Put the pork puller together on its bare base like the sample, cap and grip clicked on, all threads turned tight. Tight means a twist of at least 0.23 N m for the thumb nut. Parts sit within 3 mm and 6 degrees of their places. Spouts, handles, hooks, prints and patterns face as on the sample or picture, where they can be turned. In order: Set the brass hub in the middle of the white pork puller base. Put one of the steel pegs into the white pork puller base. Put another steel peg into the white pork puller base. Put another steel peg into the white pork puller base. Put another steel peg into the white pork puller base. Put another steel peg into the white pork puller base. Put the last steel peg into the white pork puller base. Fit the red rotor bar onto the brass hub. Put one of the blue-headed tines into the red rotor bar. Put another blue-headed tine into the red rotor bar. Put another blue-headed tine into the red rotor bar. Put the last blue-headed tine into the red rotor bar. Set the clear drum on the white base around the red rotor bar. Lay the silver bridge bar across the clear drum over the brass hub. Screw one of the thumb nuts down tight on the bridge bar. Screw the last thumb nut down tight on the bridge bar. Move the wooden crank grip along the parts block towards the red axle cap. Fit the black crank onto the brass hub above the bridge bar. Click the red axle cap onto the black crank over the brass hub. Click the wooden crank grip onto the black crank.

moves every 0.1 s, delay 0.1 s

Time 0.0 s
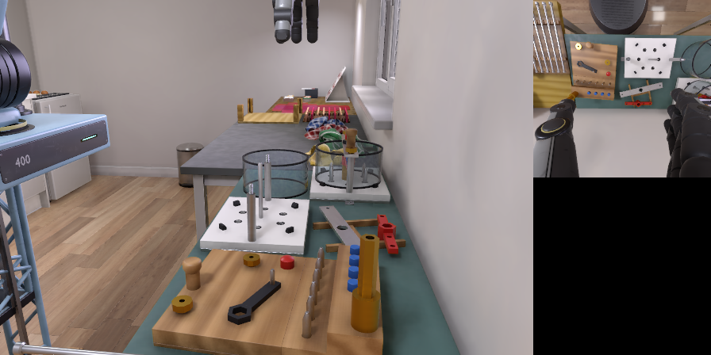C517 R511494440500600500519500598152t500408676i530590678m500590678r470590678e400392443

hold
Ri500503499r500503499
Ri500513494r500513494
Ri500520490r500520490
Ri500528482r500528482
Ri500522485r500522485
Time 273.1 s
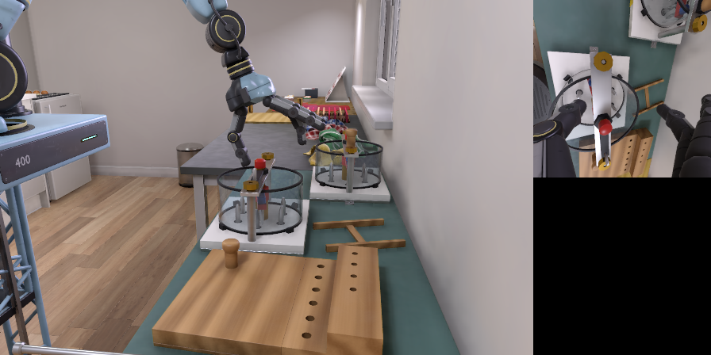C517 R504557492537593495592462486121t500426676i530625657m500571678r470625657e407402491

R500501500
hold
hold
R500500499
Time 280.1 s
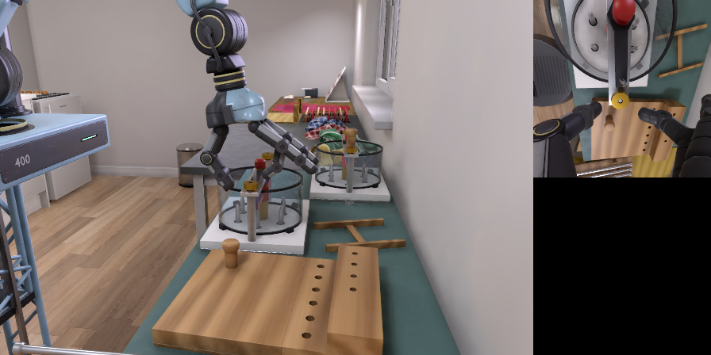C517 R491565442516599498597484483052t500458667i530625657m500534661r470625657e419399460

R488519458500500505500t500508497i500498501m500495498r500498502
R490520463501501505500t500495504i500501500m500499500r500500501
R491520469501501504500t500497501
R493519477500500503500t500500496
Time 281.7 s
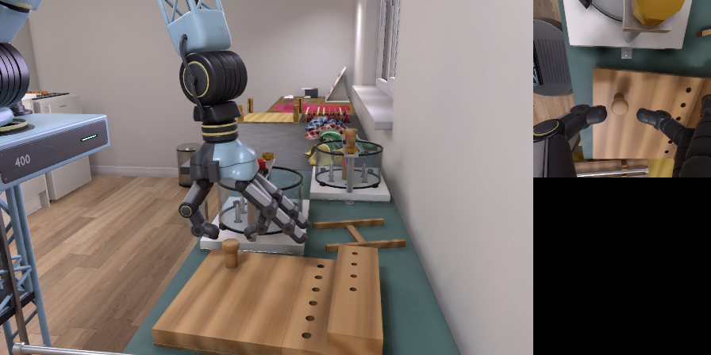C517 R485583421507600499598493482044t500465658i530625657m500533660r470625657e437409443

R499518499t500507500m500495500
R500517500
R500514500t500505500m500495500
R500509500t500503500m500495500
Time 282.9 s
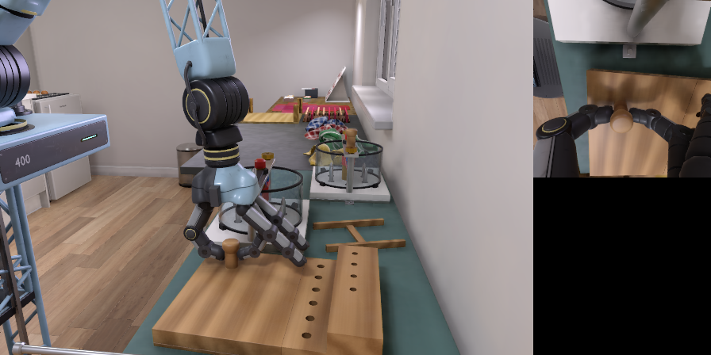C517 R484592421506600499598493482020t500476659i530625657m500519660r470625657e444414440

R500499500t500508495i500493506m500487492r500494506
R500495500t500512494m500483490r500493506
R500488501t500511495i500492506r500492506
R500476503t500511495i500492506m500483492r500492506
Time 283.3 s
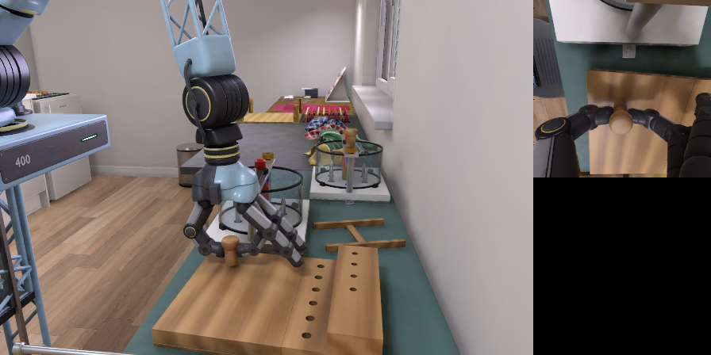C517 R485590421506600499598493482016t500477657i530618663m500517658r470618663e442413441

R501465506i500492506r500492506
R504457515500499500500i500492505r500492505
R507453524i500492505r500492505
R509455532500499500500i500492505r500492505e461479524
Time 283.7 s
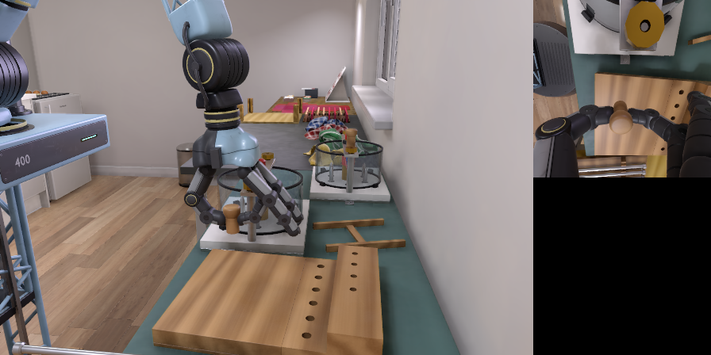C517 R486572427507600499598493482016t500477657i530608669m500516659r470608670e427403451

R510459536500499500500i500492505r500492505
R510467536500499501500i500492504r500492505
R509474535500499501500
R509481531500499500500
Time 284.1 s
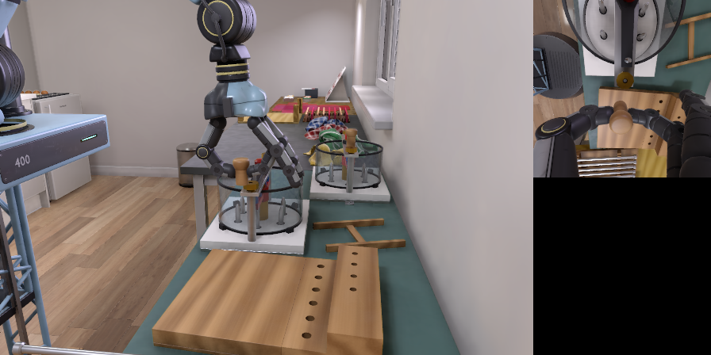C517 R490556443507600499598493484016t500477657i530599675m500516659r470599675e415397459

R507486527500499500500i500496502r500499500
R507490523
R506493521
R505498519501499500500r500498501
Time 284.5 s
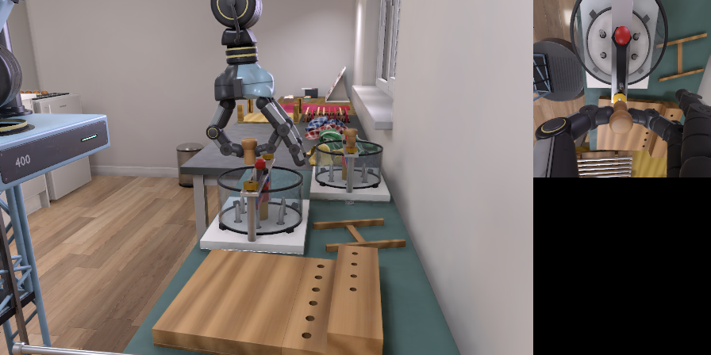C517 R493552454507600499599493485016t500477657i530595676m500516659r470598675e412396463

R504502516
R503506510
R501508503
hold
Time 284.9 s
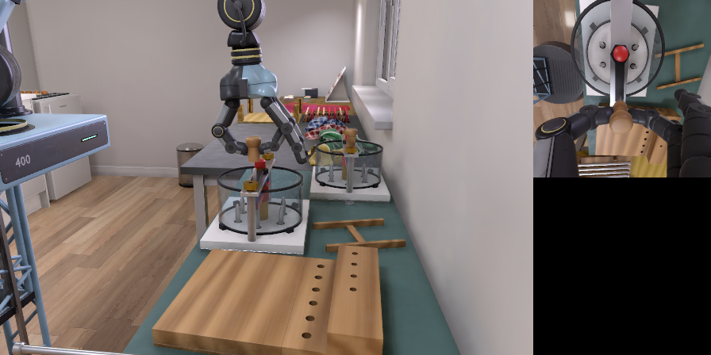C517 R495554458507600499599493485016t500477657i530595677m500516659r470596676e414397465

R500502499
hold
hold
hold
R500504501500500501500t500516492i500501499m500476486
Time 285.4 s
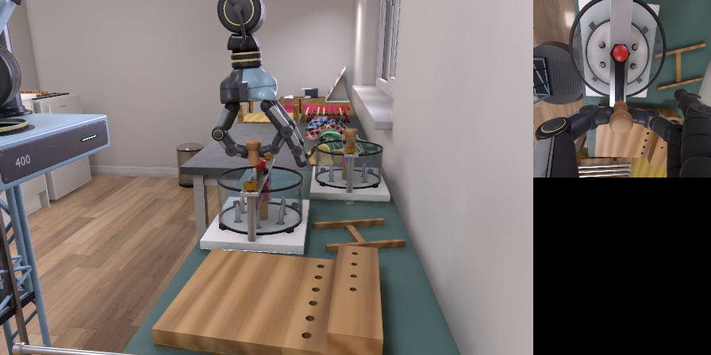C517 R495554458507600499599493485016t500477657i530595677m500516659r470596676e414398464

R501508501500500502500t500517491m500474484
R501509501500500502500t500518491i500500499m500473484
R500507500m500473483
R499505500
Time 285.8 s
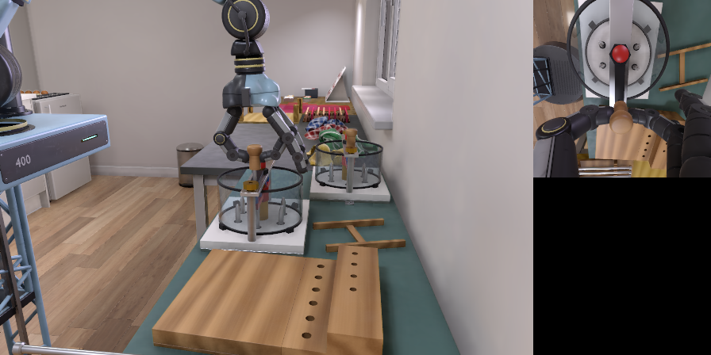C517 R495558459505600499599495485016t500478657i530595676m500517659r470596676e418399465

Rt500518490i500500501
Rr500499500
hold
hold
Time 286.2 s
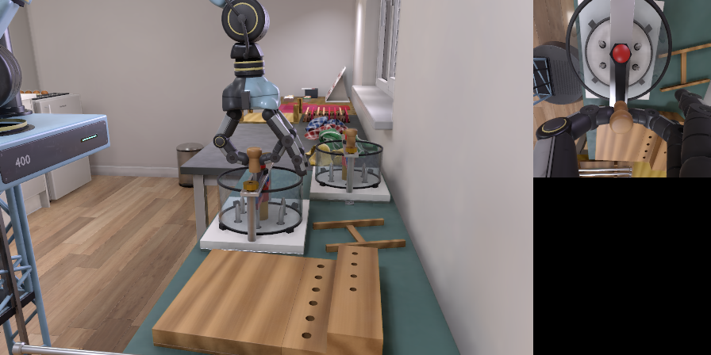C517 R495558459505600499599495485016t500478657i530595676m500517659r470595676e418400466

R500504500
R499508500500501500500
R499511500500502500500
R498512500
